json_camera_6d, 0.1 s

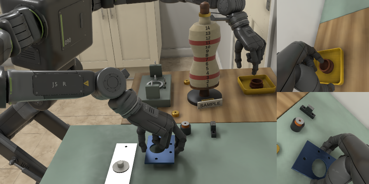R 57 140 759, 12 87 48, 99 -4 -16, 65, tips 15 6 124, 23 86 126, 7 86 125, -10 43 56, -22 42 51. L 366 -82 1018, 11 87 48, -44 -39 81, 34, tips 15 -13 125, 15 -81 126, 7 -44 75, -10 -41 65, -21 -39 59. Base. Camera 518, -10 -87 -48
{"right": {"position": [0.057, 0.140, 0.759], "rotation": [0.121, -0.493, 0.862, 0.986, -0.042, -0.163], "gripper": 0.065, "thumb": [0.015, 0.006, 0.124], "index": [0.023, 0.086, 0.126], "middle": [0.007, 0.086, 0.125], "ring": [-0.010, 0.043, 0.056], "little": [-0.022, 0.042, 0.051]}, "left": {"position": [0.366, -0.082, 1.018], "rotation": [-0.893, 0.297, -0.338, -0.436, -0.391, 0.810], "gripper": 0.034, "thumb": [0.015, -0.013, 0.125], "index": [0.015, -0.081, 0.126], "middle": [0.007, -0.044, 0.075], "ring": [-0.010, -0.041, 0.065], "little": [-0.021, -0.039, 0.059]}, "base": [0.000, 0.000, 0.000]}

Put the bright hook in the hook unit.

{"right": {"position": [0.056, 0.139, 0.759], "rotation": [0.122, -0.492, 0.862, 0.986, -0.042, -0.163], "gripper": 0.050, "thumb": [0.016, 0.031, 0.122], "index": [0.023, 0.074, 0.124], "middle": [0.006, 0.074, 0.123], "ring": [-0.010, 0.043, 0.056], "little": [-0.021, 0.041, 0.051]}, "left": {"position": [0.327, -0.098, 1.053], "rotation": [-0.869, 0.314, -0.382, -0.483, -0.380, 0.789], "gripper": 0.034, "thumb": [0.016, -0.013, 0.124], "index": [0.015, -0.080, 0.126], "middle": [0.007, -0.044, 0.075], "ring": [-0.010, -0.040, 0.066], "little": [-0.021, -0.040, 0.059]}, "base": [0.000, 0.000, 0.000]}
